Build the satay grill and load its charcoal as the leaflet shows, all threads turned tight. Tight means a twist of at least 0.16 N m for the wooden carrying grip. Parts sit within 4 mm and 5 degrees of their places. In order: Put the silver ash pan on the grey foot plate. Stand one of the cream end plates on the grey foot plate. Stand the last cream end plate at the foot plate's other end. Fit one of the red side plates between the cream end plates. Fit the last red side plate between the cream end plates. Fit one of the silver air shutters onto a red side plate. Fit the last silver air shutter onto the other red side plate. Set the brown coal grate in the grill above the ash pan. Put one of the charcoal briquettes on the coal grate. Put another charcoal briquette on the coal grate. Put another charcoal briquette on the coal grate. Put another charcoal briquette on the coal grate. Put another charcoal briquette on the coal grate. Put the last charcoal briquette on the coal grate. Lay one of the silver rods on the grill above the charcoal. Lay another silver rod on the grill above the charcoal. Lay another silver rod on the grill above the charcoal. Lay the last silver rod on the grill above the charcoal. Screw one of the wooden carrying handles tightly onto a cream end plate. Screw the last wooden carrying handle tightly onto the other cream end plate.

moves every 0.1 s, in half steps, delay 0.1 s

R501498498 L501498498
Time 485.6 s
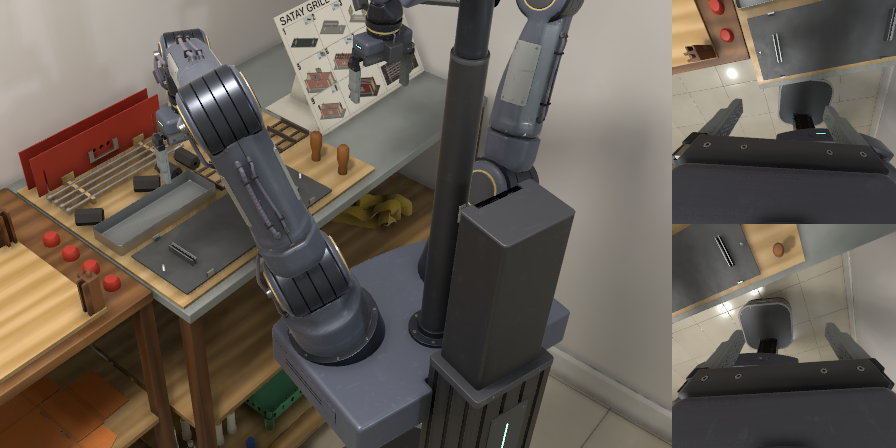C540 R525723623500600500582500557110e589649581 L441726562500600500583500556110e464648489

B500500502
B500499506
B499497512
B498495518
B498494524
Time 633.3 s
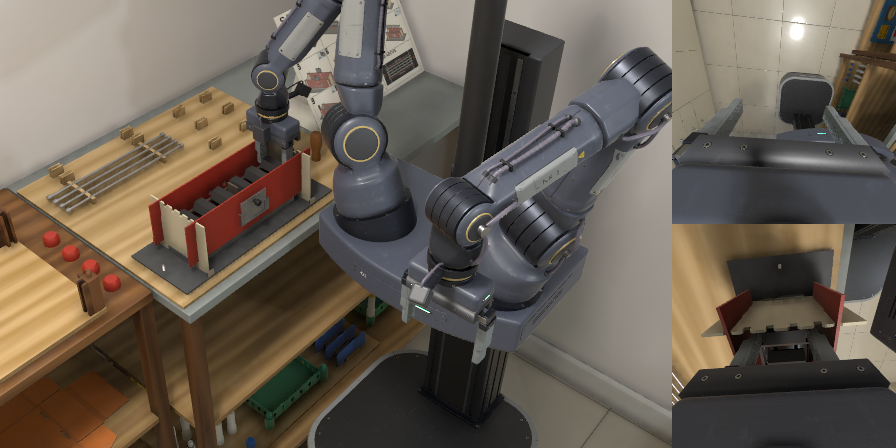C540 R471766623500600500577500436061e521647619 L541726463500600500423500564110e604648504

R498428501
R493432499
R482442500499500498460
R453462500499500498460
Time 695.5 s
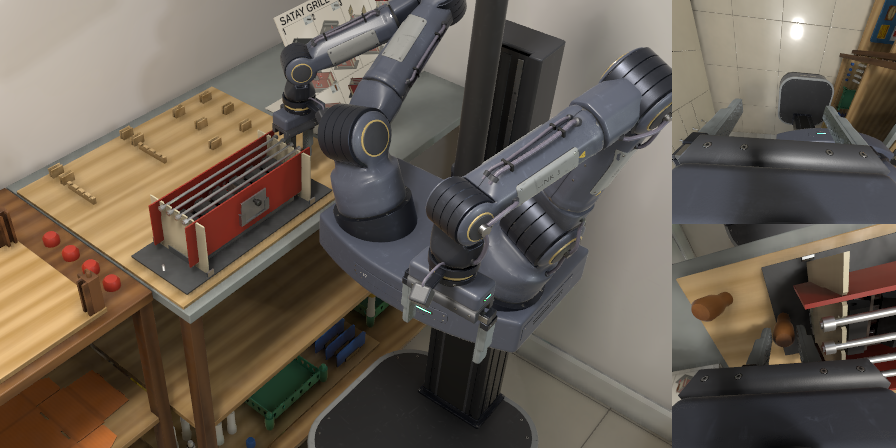C540 R484775638500600500442500418033e556690655 L541726463500600500423500564110e604648504

R500500500500430500500
R500500500500472500500
hold
R500498500500500500467
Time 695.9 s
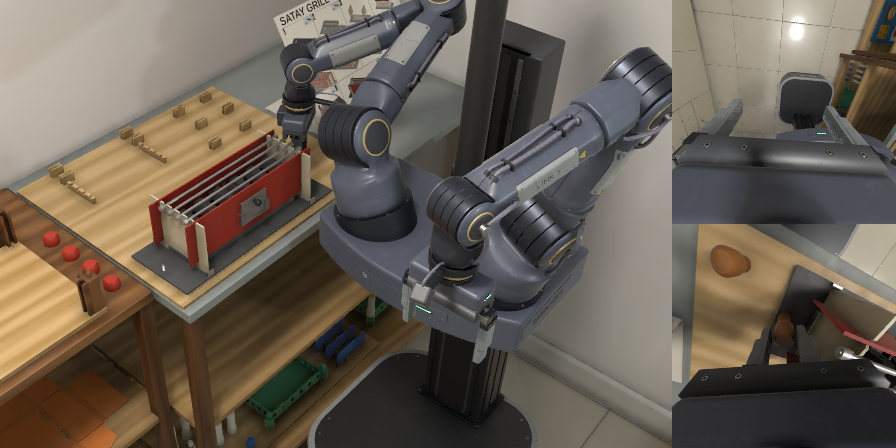C540 R484775638500600500480500402033e556693656 L541726463500600500423500564110e604648504

hold
hold
hold
R500500500500508500500
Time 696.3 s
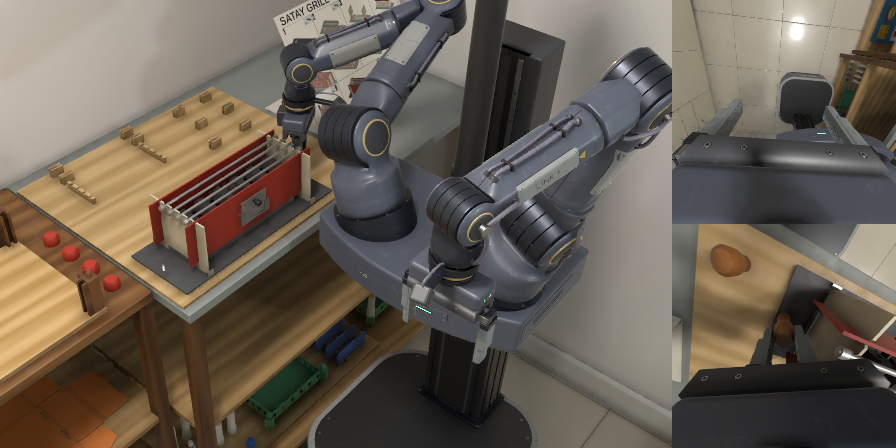C540 R484775638500600500480500402026e556693656 L541726463500600500423500564110e604648504

R500500500500546500500
R500500500500590500500e491468487
R500500500500612500500
R500500500500616500500e486458480
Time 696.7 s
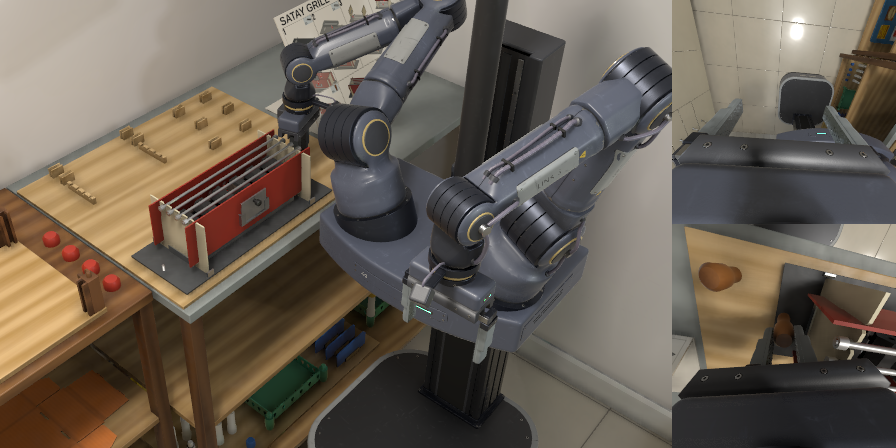C540 R484775638500600500434500425026e555687654 L541726463500600500423500564110e604648504

R500500500500616500500
R500500500499614498500
R500500500499616498500e477452476
R500500500500616500500
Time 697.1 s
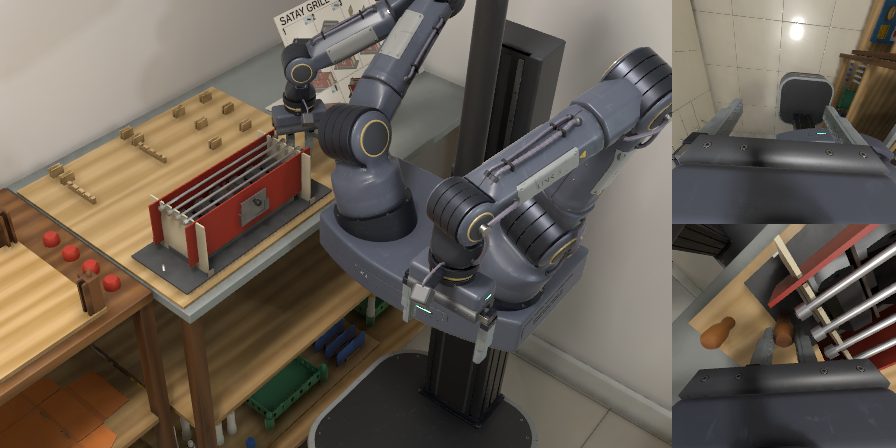C540 R484775638500600500401500489026e551677649 L541726463500600500423500564110e604648504

R500500500500616500500e472452472
R500500500499616498500
R500500500499614498500
R500500500499614498500e458452466
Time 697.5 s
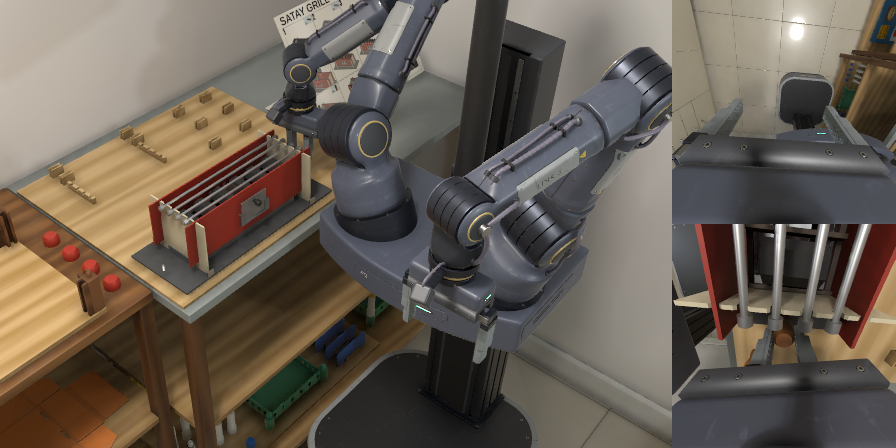C540 R484775638500600500425500566026e544667642 L541726463500600500423500564110e604648504

R498500501499616498500
R498500501499614498500e449454461
R498500501499618498500
R498500501499618498500e442458458
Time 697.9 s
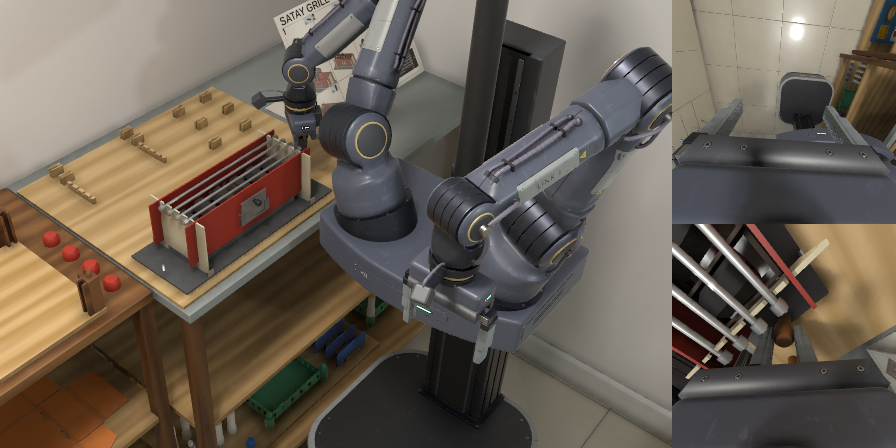C540 R484775638500600500498500600026e534656633 L541726463500600500423500564110e604648504

R498500501499614498500
R498500501499616498500
R498500501500614500500
R498500501500614500500e443478464
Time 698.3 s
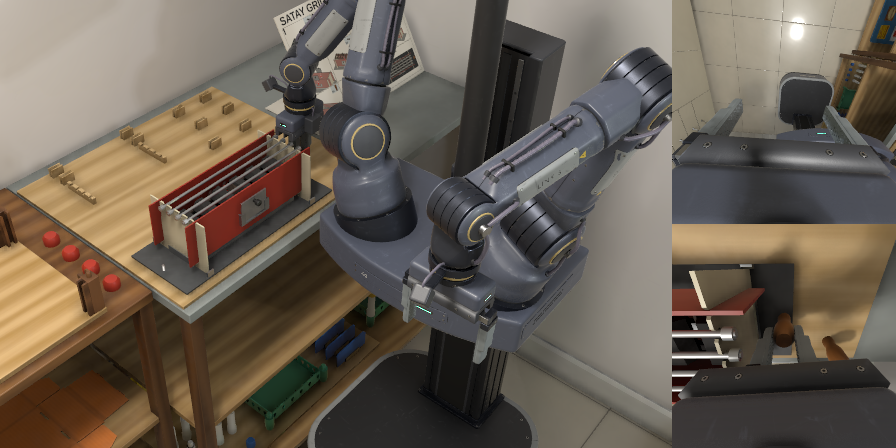C540 R484775638500600500573500568026e522649624 L541726463500600500423500564110e604648504

R498500501499614498500
R499500503500614500500
R499500503500616500500e452490468
R499500503501618497500
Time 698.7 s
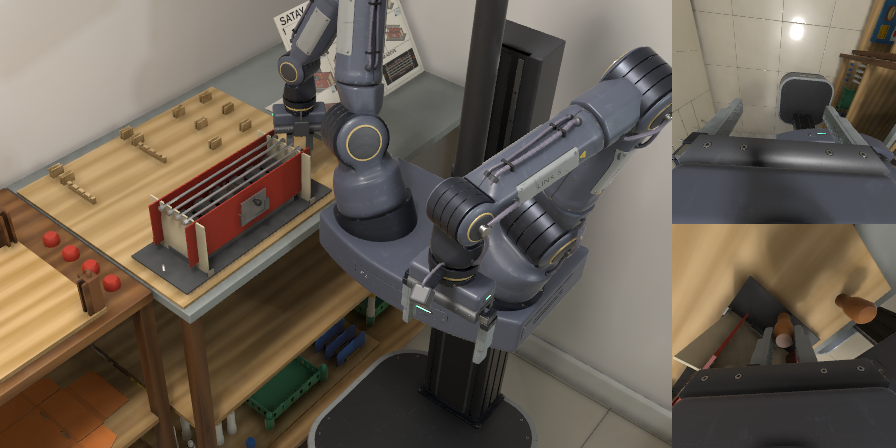C540 R484775638499600500600500492026e512646617 L541726463500600500423500564110e604648504

R499500503501616497500
R499500503500614500500
R499500503500612500500
R501502502500616500500
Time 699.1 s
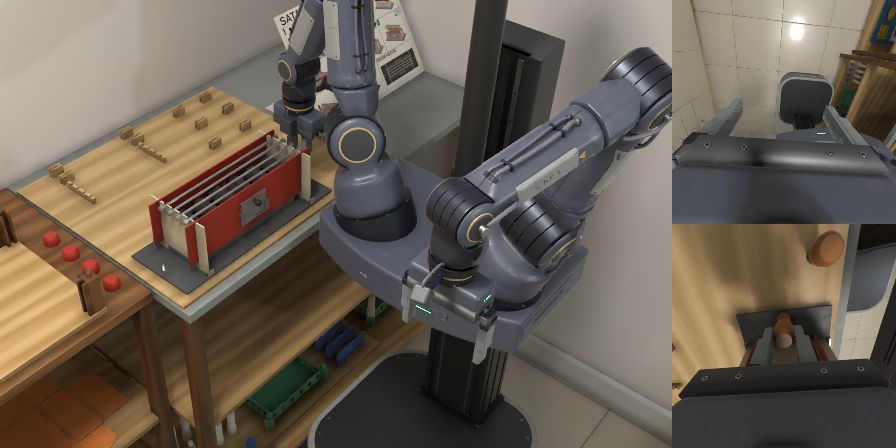C540 R484775638500600500561500421026e504645612 L541726463500600500423500564110e604648504

R501502502500616500500
R501502502499616498500
R500502500499614498500
R500502500500614500500
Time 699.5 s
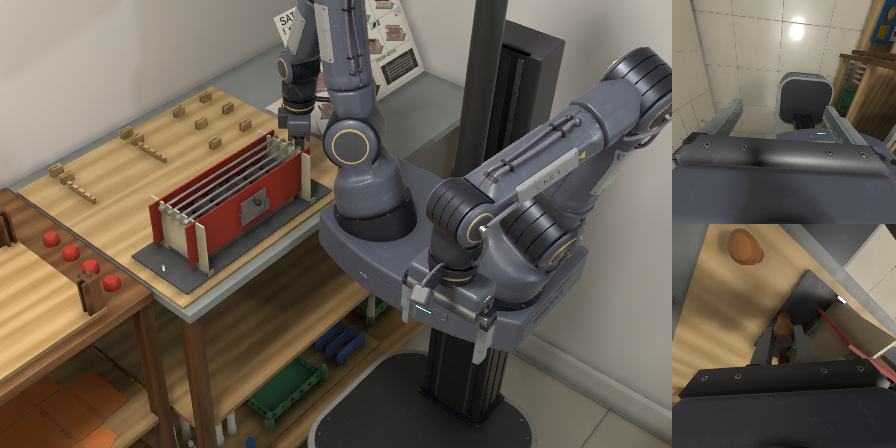C540 R484775638500600500482500402026e500645610 L541726463500600500423500564110e604648504

R500502500500606500500
R500502500499598498500
R500502500499572498500
R500502500500536500500
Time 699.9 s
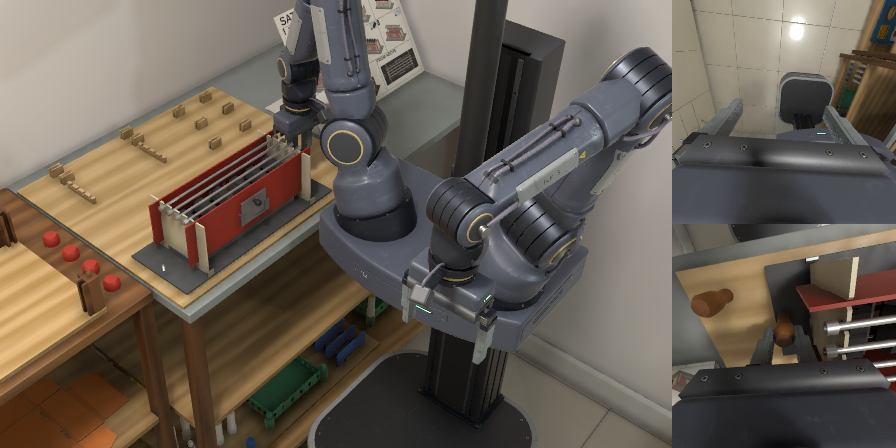C540 R484775638500600500420500440026e498645609 L541726463500600500423500564110e604648504

hold
hold
R500502500500498500510
R500502500500498500506
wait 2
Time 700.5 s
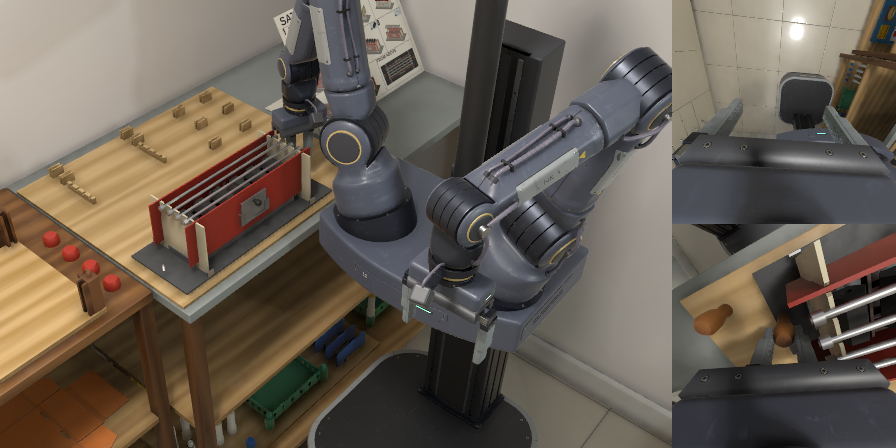C540 R484775638500600500415500448026e498645609 L541726463500600500423500564110e604648504

hold
hold
R500498500500488500500
R500498500500450500500
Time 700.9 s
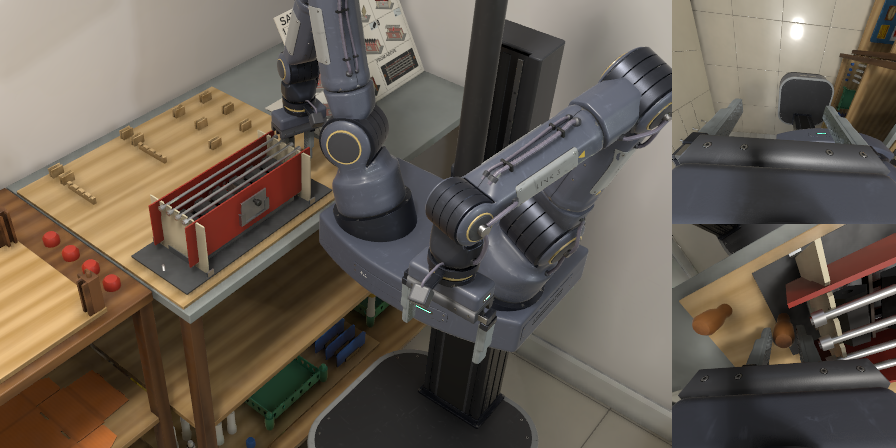C540 R484775638500600500415500447032e498646609 L541726463500600500423500564110e604648504

R500498500500412500500
R502498499500390500500
R502498499498390501500
R501500502498388501500
